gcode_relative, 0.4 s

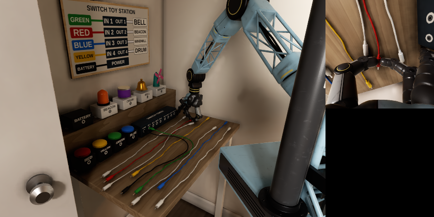R 782 122 11, 5 3 -100, 93 37 6, 3, tips 0 -16 159, 30 110 168, 0 10 160, -30 108 170. Base. Camera -346 504 528, 92 -17 -35, -18 -98 0

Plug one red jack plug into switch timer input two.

G91 G1 X-6.0 Y-3.6 Z40.4 A0.3 B-1.1 C3.3 S0.0
M100 (index) 0.0 -7.2 4.8
M100 (ring) 0.0 -4.4 2.4
